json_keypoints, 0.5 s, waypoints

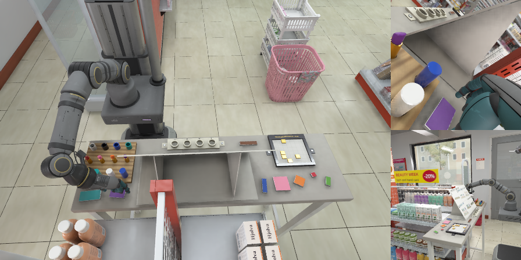R 576 63 890, 0 0 -100, 11 99 0, 47, tips 13 -1 104, 13 81 106, 5 37 62. Base. Camera 873 317 1631, -59 3 -81, 4 100 1
{"arm": {"points": [576.0, 62.7, 1010.3, 572.5, 29.1, 890.4, 580.1, 96.1, 890.3], "thumb": [12.8, -1.5, 104.5], "index": [12.6, 80.5, 105.6], "middle": [4.9, 36.6, 62.2]}, "base": [0.0, 0.0, 0.000]}

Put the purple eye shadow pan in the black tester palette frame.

{"arm": {"points": [576.3, 63.3, 989.2, 572.9, 29.6, 869.2, 580.5, 96.8, 869.2], "thumb": [12.8, -1.7, 104.1], "index": [12.8, 80.3, 105.2], "middle": [5.0, 36.7, 62.1]}}
